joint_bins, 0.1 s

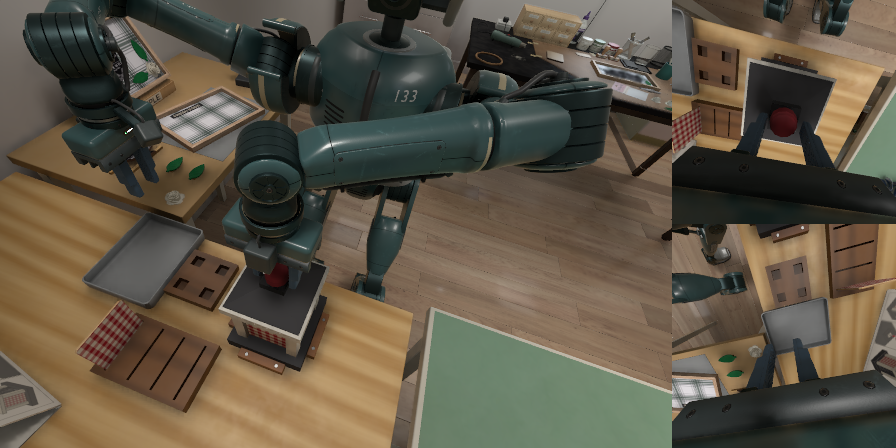R joints 141 60 -126 109 -65 92 -47, 401 -304 228, 0 0 -100, 100 -1 0, 26. L joints 121 3 -111 75 -55 81 -117, 465 -37 207, 0 0 -100, 2 100 0, 47. Torso joints 288. Base. Camera 665 71 610, -62 -11 -78, -30 95 11

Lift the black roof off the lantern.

129 128 128 128 128 129 128 61 129 128 127 129 129 127 128 108 127 128 128 128
